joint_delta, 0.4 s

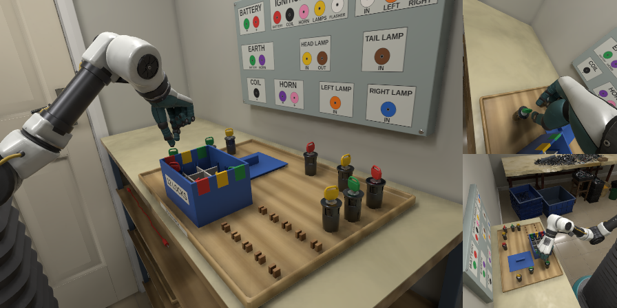R joints 27 10 104 38 -95 -30, 535 -191 971, 6 7 -100, 72 69 9, 5, tips 15 32 124, 16 62 125, 6 43 74, -10 40 66, -21 39 60. Torso joints 391. Base. Camera 318 -825 1163, 47 81 -35, 84 -54 -11

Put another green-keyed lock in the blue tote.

R468487494487532473496t500505500i500495500m500500500r500500499l500500500 B500500500
